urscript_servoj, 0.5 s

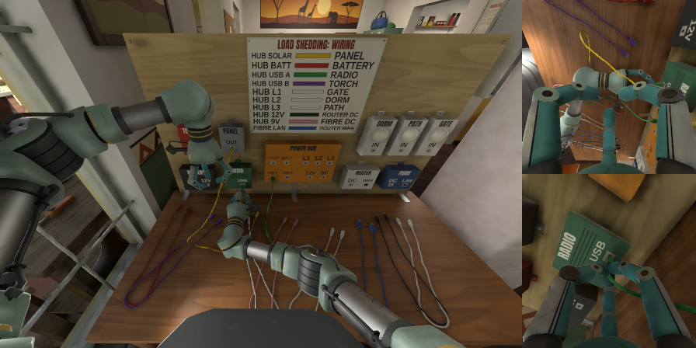R joints 50 -7 -83 58 -23 -85 -51, 682 87 93, 100 -5 5, 5 2 -100, 1, tips 0 -10 145, 7 4 144, -6 3 144. L joints 105 30 -91 88 143 -119 -51, 534 157 268, 0 0 -100, 86 51 0, 32, tips 0 24 132, 21 -11 132, -21 -12 132. Torso joints 359. Base. Head 0 36. Camera 115 2 609, 81 0 -59, 0 -100 0
servoj([0.8729, -0.1268, -1.4557, 1.0163, -0.4009, -1.4765, -0.8984]) # right
rq_move(254) # right
set_thumb([0.000, -0.010, 0.145]) # right
set_index([0.007, 0.004, 0.144]) # right
set_middle([-0.006, 0.003, 0.144]) # right
servoj([1.8348, 0.5257, -1.5948, 1.5356, 2.5010, -2.0846, -0.8840]) # left
rq_move(198) # left
set_thumb([0.000, 0.024, 0.132]) # left
set_index([0.021, -0.011, 0.132]) # left
set_middle([-0.021, -0.012, 0.132]) # left
set_torso([0.359])
set_base([0.000, 0.000, 0.0000])
set_head([0.0011, 0.6279])

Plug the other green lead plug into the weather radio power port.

servoj([0.8867, -0.1399, -1.4625, 0.9666, -0.4119, -1.4464, -0.8798]) # right
rq_move(255) # right
set_thumb([0.000, 0.002, 0.138]) # right
set_index([-0.009, -0.005, 0.134]) # right
set_middle([0.009, -0.006, 0.134]) # right
servoj([1.8336, 0.5244, -1.5945, 1.5318, 2.5006, -2.0852, -0.8863]) # left
set_index([0.021, -0.012, 0.132]) # left
set_middle([-0.021, -0.011, 0.132]) # left
set_base([0.000, 0.000, 0.0002])
